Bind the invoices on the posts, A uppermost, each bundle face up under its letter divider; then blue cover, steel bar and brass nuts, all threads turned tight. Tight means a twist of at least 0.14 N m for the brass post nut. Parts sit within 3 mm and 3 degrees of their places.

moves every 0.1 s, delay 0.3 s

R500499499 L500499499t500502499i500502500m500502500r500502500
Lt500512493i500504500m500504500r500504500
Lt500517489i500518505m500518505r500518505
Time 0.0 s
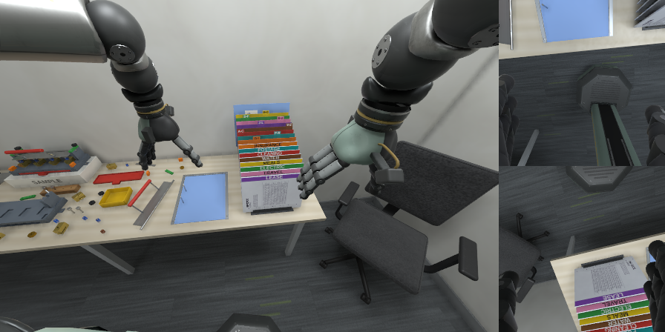C544 R546572306500600501400500508126t500425645i523574647m500574647r477574647e606494258 L444585341501600500600499493126t500576645i523426647m500426647r477426647e395503284 E504542

R500500498 Lt500516490i500519505m500519505r500519505
Li500519504m500519504r500519504
Lt500505496i500519502m500519502r500519502
Li500519501m500519501r500519501
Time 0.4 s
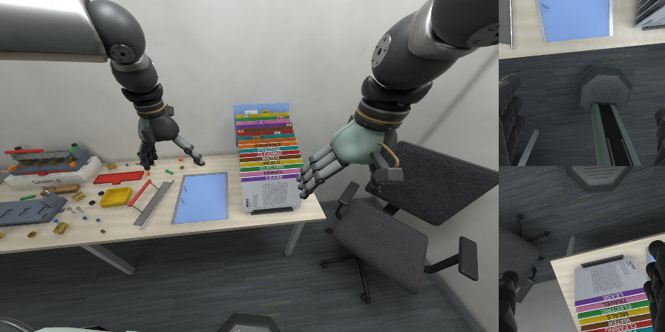C544 R546572306500600501400500508126t500425645i523574647m500574647r477574647e606494258 L444585341501600500600499493126t500587638i523436649m500436649r477436649e395503284 E504542

Li500519500m500519500r500519500
Li500519499m500519499r500519499
Li500519498m500519498r500519498
Li500518496m500518496r500518496
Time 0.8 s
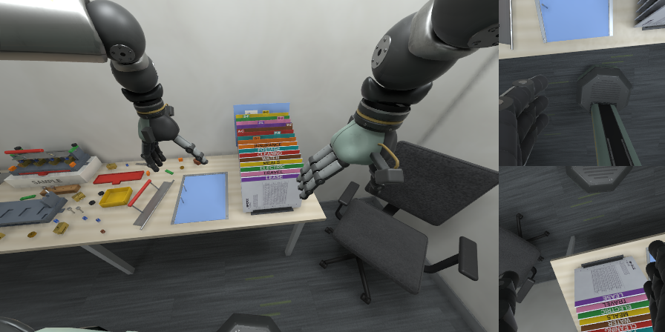C544 R546572306500600501400500508126t500425645i523574647m500574647r477574647e606494258 L444585341501600500600499493116t500594634i523460652m500460652r477460652e395503284 E504542

Li500518495m500518495r500518495
Lt500500501i500518494m500518494r500518494
Li500517493m500517493r500517493
Lt500501500i500516492m500516492r500516492
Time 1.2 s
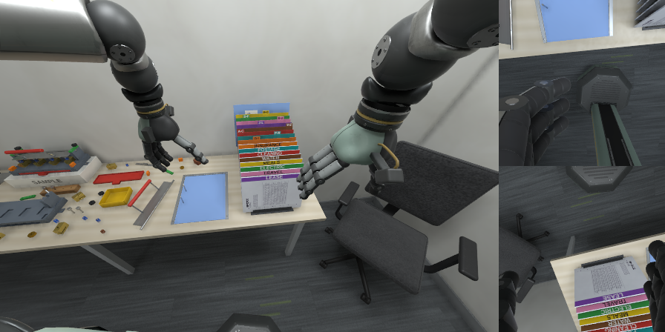C544 R546572306500600501400500508126t500425645i523574647m500574647r477574647e606494258 L444585341501600500600499493094t500594633i523482649m500482649r477482649e395503284 E504542

L500499498t500504497i500516491m500516491r500516491
L500499497i500515490m500515490r500515490
Li500512491m500512491r500512491
Li500508492m500508492r500508492
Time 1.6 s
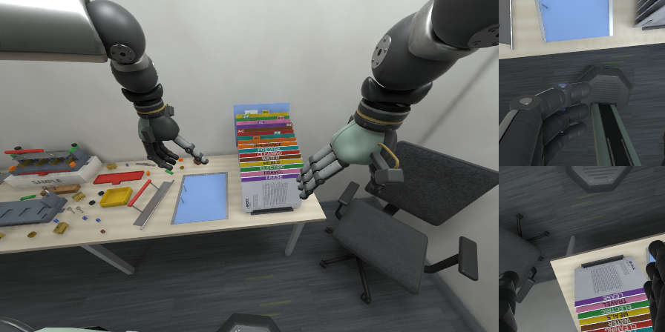C544 R546572306500600501400500508126t500425645i523574647m500574647r477574647e606494258 L444585341501600500600499493075t500595633i523503641m500503641r477503641e395503284 E504542

L501499499i500505493m500505493r500505493
Li500504494m500504494r500504494
Rt500501498i500499499m500499499r500499499 Li500503494m500503494r500503494
Rt500502500i500491502m500491502r500491502 Li500502494m500502494r500502494
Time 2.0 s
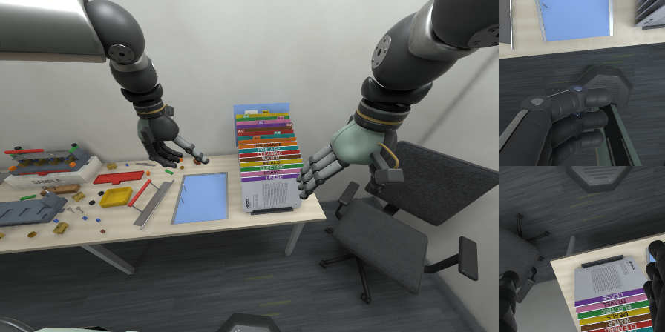C544 R546572306500600501400500508126t500425645i523574647m500574647r477574647e606494258 L444585341501600500600499493064t500598631i523517630m500517630r477517630e395503284 E504542

Rt500505501i500481505m500481505r500481505 Li500502495m500502495r500502495
Rt500508502i500481504m500481504r500481504 Li500502494m500502494r500502494
Rt500508502i500481503m500481503r500481503 Li500501494m500501494r500501494
Rt500508502i500481502m500481502r500481502 Li500501494m500501494r500501494
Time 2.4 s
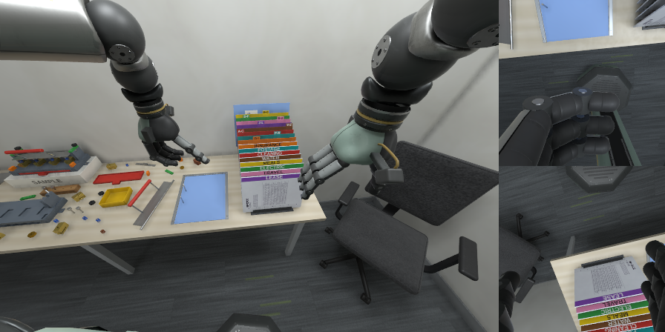C544 R546572306500600501400500508125t500426645i523568648m500568648r477568648e606494258 L444585341501600500600499493060t500598631i523520622m500520622r477520622e395503284 E504542

Rt500507501i500481500m500481500r500481500 Li500501494m500501494r500501494
Rt500507501i500481500m500481500r500481500 Li500501494m500501494r500501494
Rt500507500i500481498m500481498r500481498 Li500501494m500501494r500501494
Rt500509500i500481497m500481497r500481497 Li500500494m500500494r500500494
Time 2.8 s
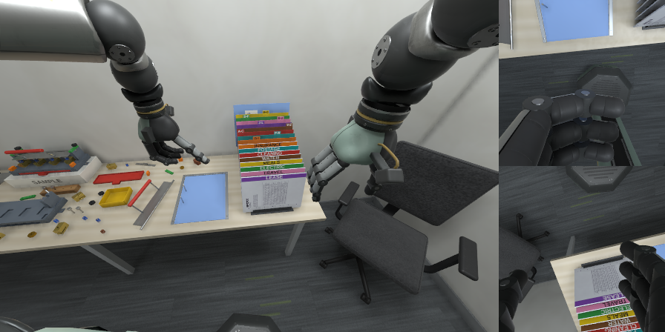C544 R546572306500600501400500508093t500434647i523544652m500544652r477544652e606494258 L444585341501600500600499493058t500598630i523522615m500522615r477522615e395503284 E504542

Rt500511499i500482496m500482496r500482496 Lt500499501i500500495m500500495r500500495
Rt500512499i500482495m500482495r500482495 Lt500498501i500500494m500500494r500500494
Rt500512498i500483494m500483494r500483494 Lt500497502i500499495m500500495r500500495
Rt500509498i500483493m500483493r500483493 Li500499495m500499495r500499495
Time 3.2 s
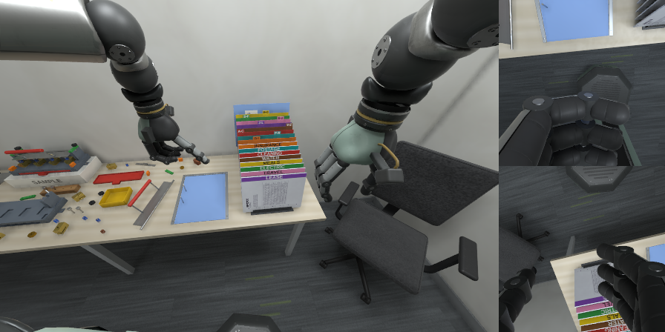C544 R546572306500600501400500508061t500443647i523521650m500521650r477521650e606494258 L444585341501600500600499493057t500598631i523523607m500523607r477523607e395503284 E504542

Ri500486493m500486493r500486493 Lt500498501i500499495m500499495r500499495
R501499498i500490493m500490493r500490493 Li500499496m500499496r500499496
Ri500493494m500493494r500493494
R500499498i500495495m500495495r500495495 Li500500499
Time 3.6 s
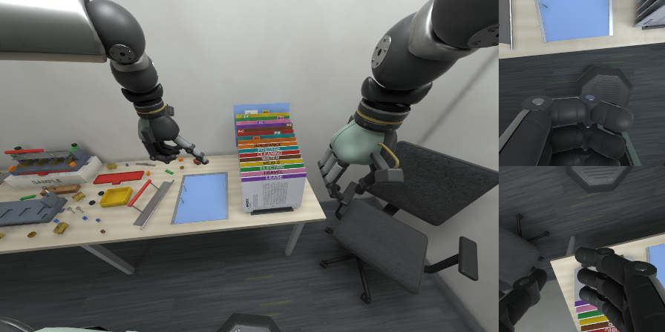C544 R546572306500600501400500508027t500456646i523501643m500501643r477501643e606494258 L444585341501600500600499493055t500595633i523522601m500522601r477522601e395503284 E504542

Ri500496495m500496495r500496495
Ri500497495m500497495r500497495
Ri500497495m500497495r500497495
R500497498i500498495m500498495r500498495 L500496498
R500490498i500498495m500498495r500498495e499491501 L500489498e501491501
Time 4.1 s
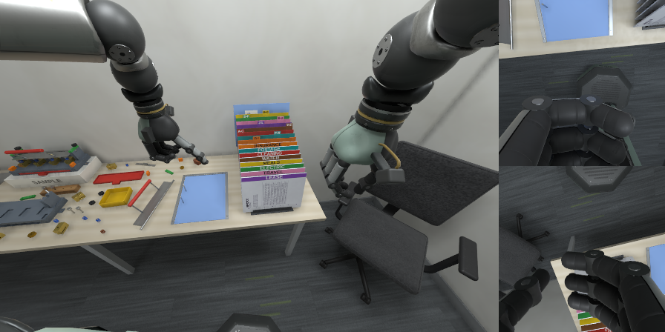C544 R546572306500600501400500508015t500458645i523490634m500490634r477490634e606494258 L444585341501600500600499493054t500594633i523522598m500522598r477522598e395503284 E504542

R500481499e499482501 L500481499e501482501
R500476499e499478501 L500476499e502478501
R501476498e499479501 L500476498e502478501
R501477498e499479501 L500477498e502479501
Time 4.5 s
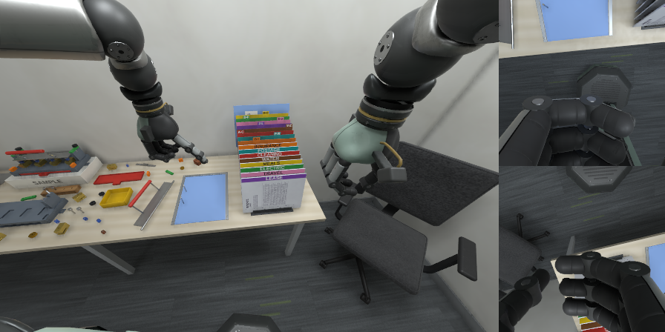C544 R546571306500600501400500508012t500458645i523487627m500487627r477487627e606495258 L444584340501600500600499493054t500594633i523522598m500522598r477522598e395504284 E504542

R500481499e499480502 L500481499e501481503
R500489499e500484504 L500489499e500485504
hold
hold
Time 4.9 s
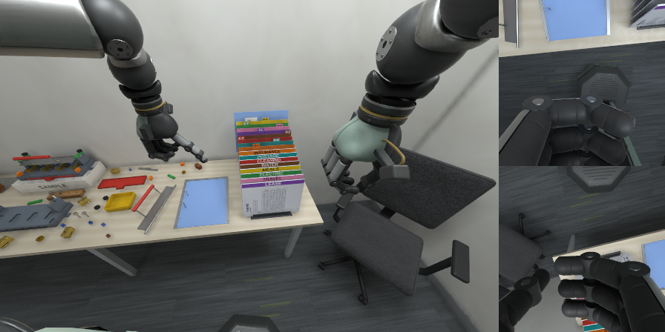C544 R546570306500600501400500507012t500458645i523487626m500487626r477487626e606495257 L444583341501600500600499493054t500594633i523522598m500522598r477522598e396503284 E504542

L500499499
hold
hold
B502500501
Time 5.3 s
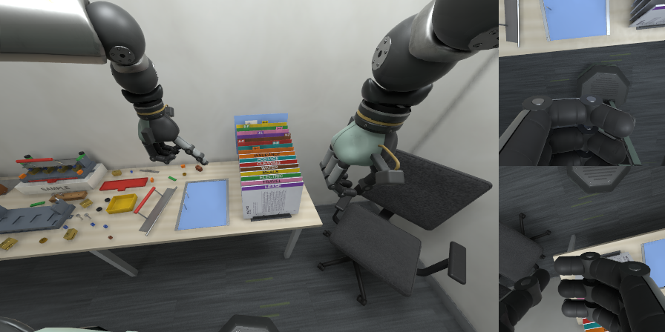C544 R546572306500600500400500508012t500458645i523487626m500487626r477487626e606494258 L444585341501600500600499493054t500594633i523522598m500522598r477522598e395503284 E504542

B508501503
B517502506
B526503509
B534504512
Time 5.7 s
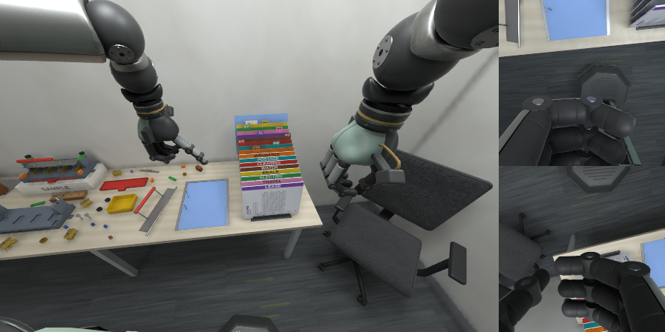C543 R546572306500600501400500508012t500458645i523487626m500487626r477487626e606494258 L444585341501600500600499493054t500594633i523522598m500522598r477522598e395503284 E504542

B541504514
B547505516
B550506518
L500499498 B551506519
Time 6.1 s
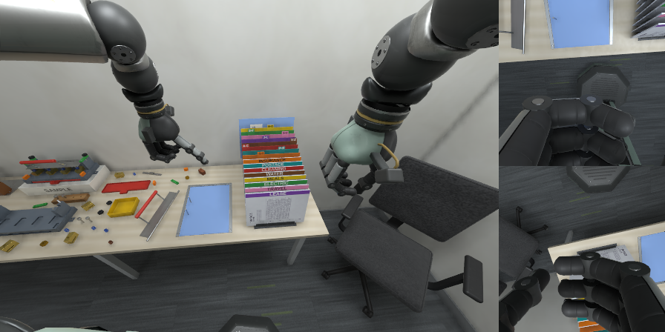C543 R546572307500600501400500508012t500458645i523487626m500487626r477487626e606494256 L444585341501600500600499493054t500594633i523522598m500522598r477522598e396503284 E504542

B552506519
B552506519
B550506518
B546505516
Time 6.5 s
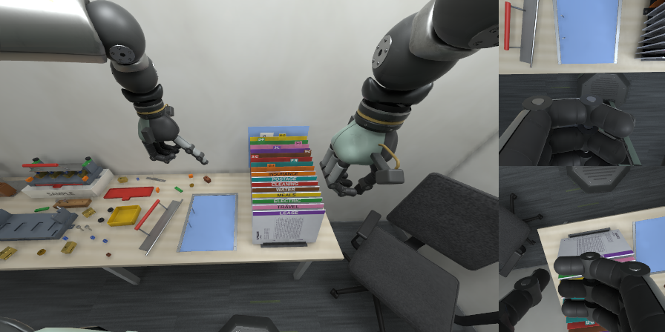C544 R546572306500600501400500508012t500458645i523487626m500487626r477487626e607494254 L444585341501600500600499493054t500594633i523522598m500522598r477522598e396503282 E504542

R500499498 B541505514
B534504512
B526503510
B517502507
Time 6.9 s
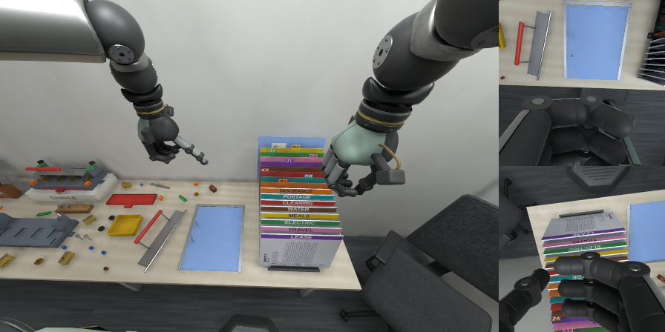C544 R546572306500600500400500508012t500458645i523487626m500487626r477487626e607494254 L444585340501600500600499493054t500594633i523522598m500522598r477522598e396503281 E504542

B508501503
hold
hold
hold
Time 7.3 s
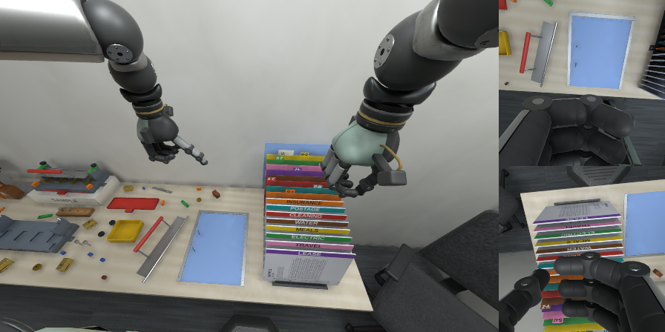C544 R546572305500600500400500508012t500458645i523487626m500487626r477487626e607494256 L444585340501600500600499493054t500594633i523522598m500522598r477522598e395502282 E504542

hold
hold
hold
hold
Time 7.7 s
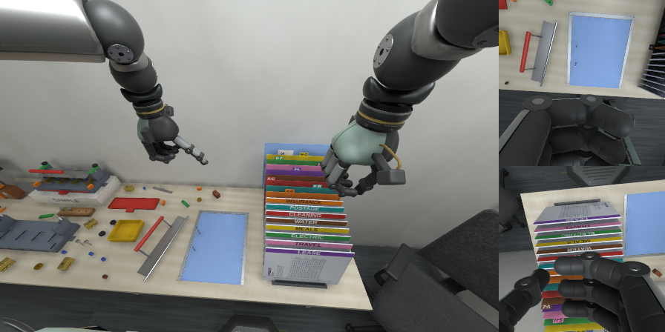C543 R546572306500600501400500508012t500458645i523487626m500487626r477487626e606494259 L444585341501600500600499493054t500594633i523522598m500522598r477522598e395503285 E504542

hold
hold
E506507
E517521
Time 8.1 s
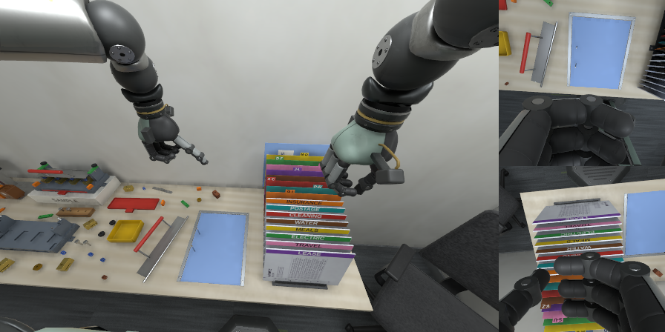C544 R546572306500600500400500508012t500458645i523487626m500487626r477487626e606494258 L444585340501600500600499493054t500594633i523522598m500522598r477522598e395503284 E504542

R500500500 L500500500 E526532
E524529
hold
hold
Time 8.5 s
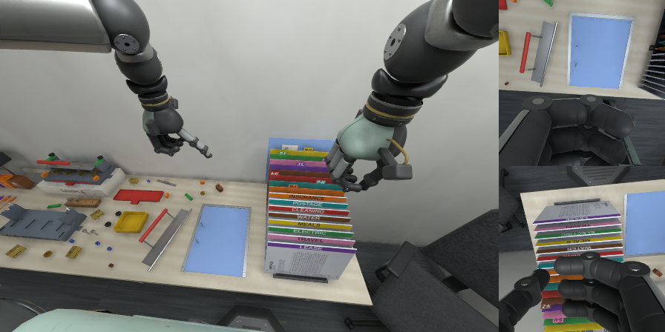C546 R549571304500600501401500511012t500458645i523487626m500487626r477487626e607493254 L449584343501600500599499489054t500594633i523522598m500522598r477522598e397502288 E506545

hold
hold
hold
hold
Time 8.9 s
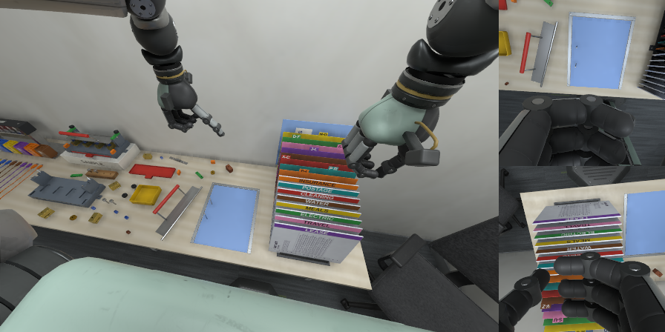C551 R554570301500600501402500518012t500458645i523487626m500487626r477487626e609491247 L456582346501600500598499482054t500594633i523522598m500522598r477522598e402500295 E510550

R501502498499497502500 L500503498499497499500
R503504497498494505500 L500506497498494498500
R505506495497492508500 L501510496497490496500
R507508494496490511500 L501513496495487495500
R509509493496487514500 L500516495494483494500
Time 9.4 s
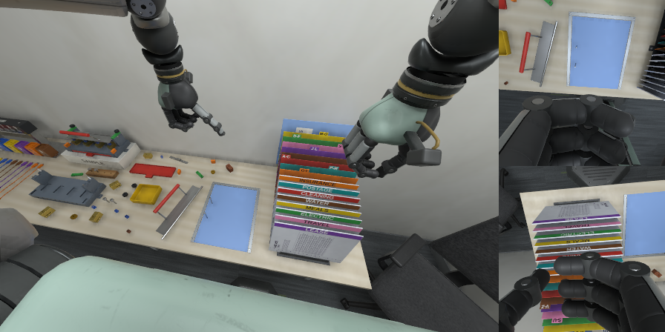C551 R554570301499600500401499516012t500458645i523487626m500487626r477487626e610492247 L457583347502600499599498484054t500594633i523522598m500522598r477522598e401500296 E510550

R511510493496484516500 L499519494492479494500
R514510492497483520500 L498522492490475493500
R517510492498483523500e533542491 L497524491488472493500
R521509494500484524500 L496525491486470493500
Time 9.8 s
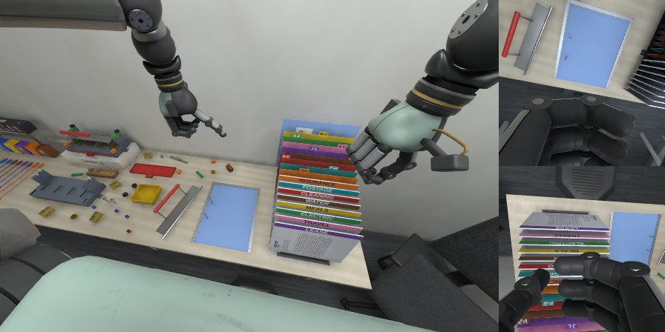C551 R557573299483598493401484501012t500458645i523487626m500487626r477487626e619500245 L457589345509599493600491504054t500594633i523522598m500522598r477522598e397506298 E510550

R524509495501485525500 L496524492485469494500
R525509498503487525500 L494524492483468495500e482527499
R527509500504489524500 L493523493482467496500e483528498
R529510503506492524500 L493523494481467497500e484534499
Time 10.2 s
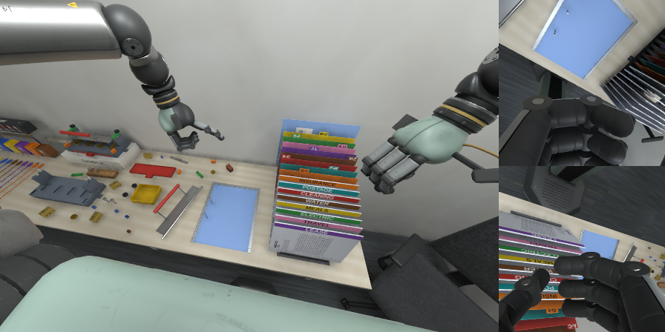C551 R564578296455588482415452478012t500458645i523487626m500487626r477487626e633517240 L456599342525595482588486546054t500594633i523522598m500522598r477522598e387519300 E510550

R529511506507495523500 L493523495480468498500e486532498
R530513508509497521500 L492522496479468499500e488528496
R531516509510499520500 L492521497479468500500
R532519511511501518500 L491522498478468501500
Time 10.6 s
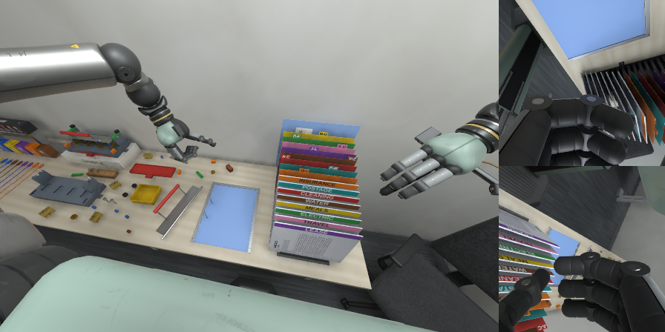C551 R575582297429566477444427462012t500458645i523487626m500487626r477487626e639530235 L454609339542587473554500584054t500594633i523522598m500522598r477522598e379532299 E510550

R533521512512503516500 L491523499476468502500
R532524512512505514500e502516512 L491523500475468502500
R532527512513507513500e503523510 L491523501475468502500
R531530511513508510500e504527507 L491523502475469503500
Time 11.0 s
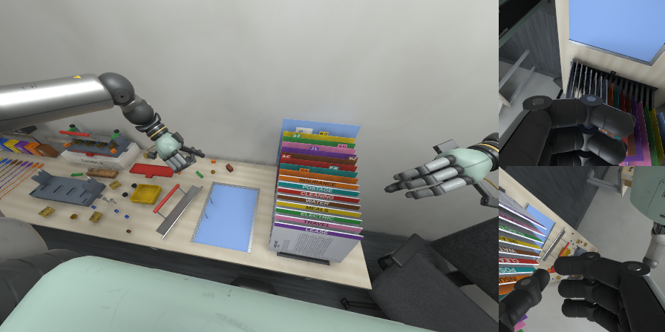C551 R589588302412544484469419450012t500458645i523487626m500487626r477487626e641535236 L451619339556577469509531595054t500594633i523522598m500522598r477522598e373543295 E510550

R530533510514509507500e504529499 L490524501474469504500
R529535508514510505500e505532492 L490524502473469504500
R527535506514511503500e505534488 L490524502473470504500
R523534503512511500500e504531483 L490523502475473504500
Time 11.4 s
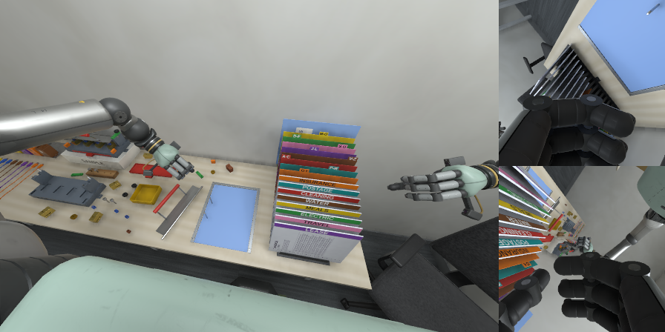C551 R603600308404527499479425437012t500458645i523487626m500487626r477487626e642544239 L447629340568567471466564569054t500594633i523522598m500522598r477522598e370552292 E510550

R520531501511510498500 L490520502477475504500
R517530500511509496500 L490520502478476504500
R516529498511508494500 L490521501478476504500
R515529496511508493500 L490521501477476504500
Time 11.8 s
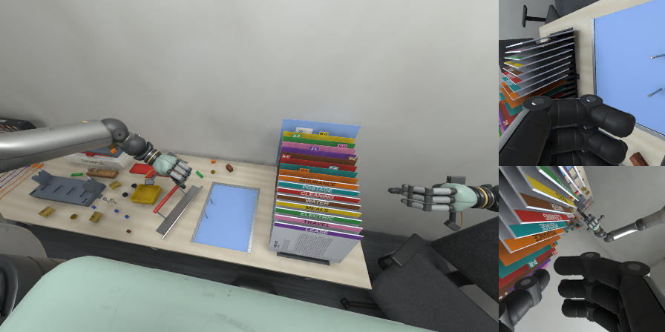C551 R615616312404520519473437427012t500458645i523487626m500487626r477487626e644558235 L443640341576561477442579518054t500594633i523522598m500522598r477522598e368559290 E510550

R514530494511508491500 L488522501475474504500
R513532491512508488500 L486523500474471504500
R511529488512506486500 L485523499474471504500
R508526487511505486500 L485522498474472505500
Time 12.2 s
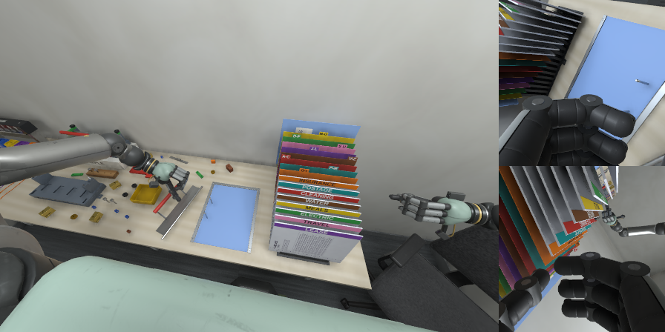C551 R622630312409523533459453422012t500458645i523487626m500487626r477487626e644565227 L439649343579559484439573468054t500594633i523522598m500522598r477522598e367564288 E510550

R506522488509503486500 L486520498476475504500
R504518488507501487500 L487517498479478503500
R502513490506500488500 L489513499483482503500
R501509492505500490500 L491509498487485503500
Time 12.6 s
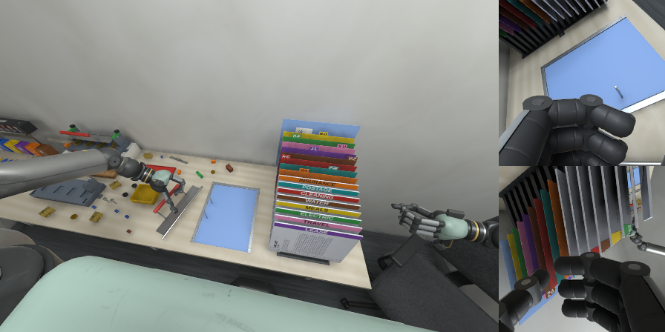C551 R628643308418533546445476420012t500458645i523487626m500487626r477487626e644566219 L433660343580560494460546421054t500594633i523522598m500522598r477522598e365568284 E510550

R500506493504499493500 L493506498490489502500
R500504494503499495500 L495505497493493501500
R500502497501500497500 L497502498497496500500
hold
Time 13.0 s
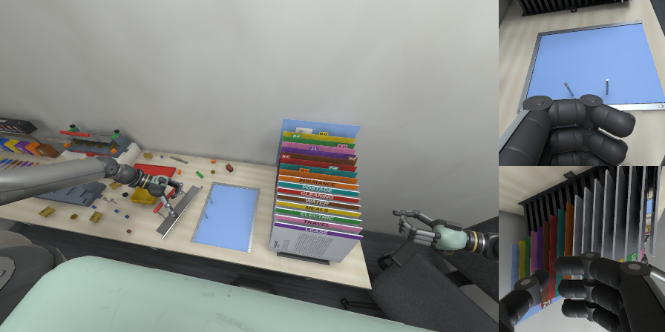C551 R630650304425542551442495419012t500458645i523487626m500487626r477487626e644564215 L428666343578562500484521404054t500594633i523522598m500522598r477522598e364569282 E510550

L500499499500500500500
L500500499
hold
hold
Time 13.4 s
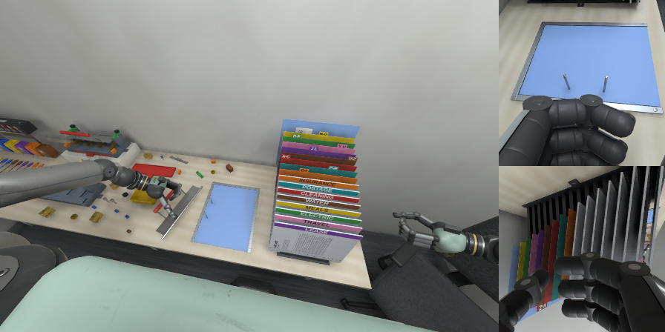C551 R630651303427545551442499418012t500458645i523487626m500487626r477487626e644563214 L426668343578563502491514401054t500594633i523522598m500522598r477522598e364570281 E510550

hold
hold
hold
R499499500
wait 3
R493501500 L505496496501499500500
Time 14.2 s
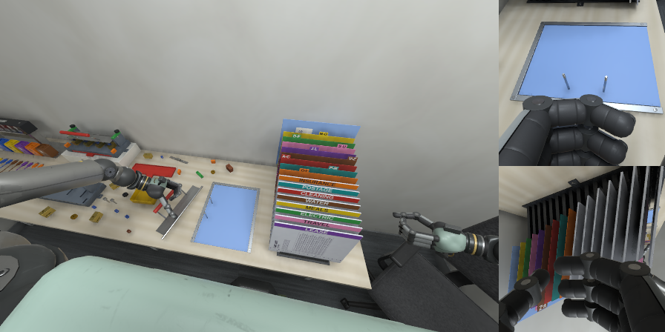C551 R630651303427545551442499418012t500458645i523487626m500487626r477487626e644563214 L426668343578563501490514401054t500594633i523522598m500522598r477522598e364570281 E510550

R485502501 L512491492501498499500
R476504502 L522485486501497497500
R470506503 L532480481502496496500
R473505503 L538477478503495495500
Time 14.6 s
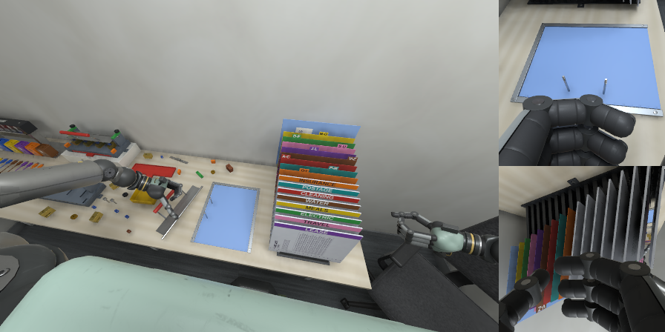C551 R628652304427545551442499418012t500458645i523487626m500487626r477487626e644563214 L428667342578563503491515402054t500594633i523522598m500522598r477522598e363569280 E510550

R481503502 L541478479503495494500
R491501500 L544486486503495494500
L545496495503494495500
R500500500 L546506505503494495500e510514523
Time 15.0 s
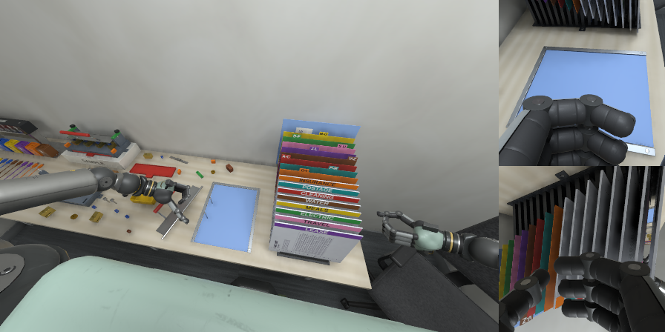C551 R617654305427545551443499418012t500458645i523487626m500487626r477487626e644563214 L443658334581558509498518402054t500594633i523522598m500522598r477522598e360566273 E510550

L547513511503494494500e516519533
L548516515504494494500e521526535
R500499499 L547518514503494494500
L547518513503494494500
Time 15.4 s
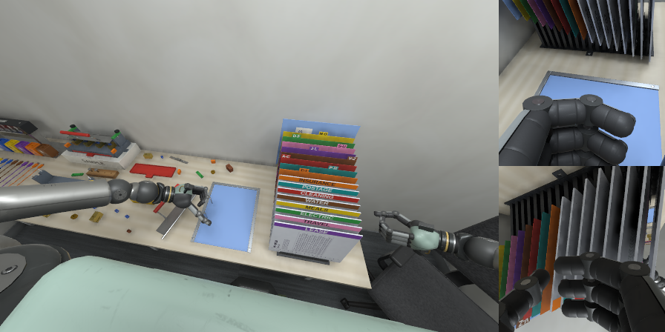C551 R615654306427545551443499418012t500458645i523487626m500487626r477487626e644564214 L463658334584551519508522403054t500594633i523522598m500522598r477522598e361569276 E510550

L547518513504494495500
L547518512504494495500
L545517511503494495500
L540515507503495495500e532531515
